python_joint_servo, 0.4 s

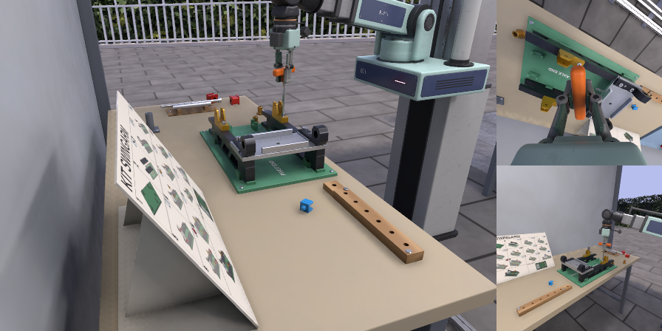R joints -14 101 40 40 0 -101 166, 567 127 1008, 1 0 -100, -47 88 0, 16. Torso joints 642. Base. Camera 1015 1127 1237, -28 -86 -43, -95 33 -3
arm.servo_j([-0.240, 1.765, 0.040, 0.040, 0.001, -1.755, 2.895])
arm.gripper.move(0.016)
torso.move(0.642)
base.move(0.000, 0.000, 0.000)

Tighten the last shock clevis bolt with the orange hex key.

arm.servo_j([-0.238, 1.780, 0.041, 0.041, 0.006, -1.768, 2.531])
arm.gripper.move(0.000)
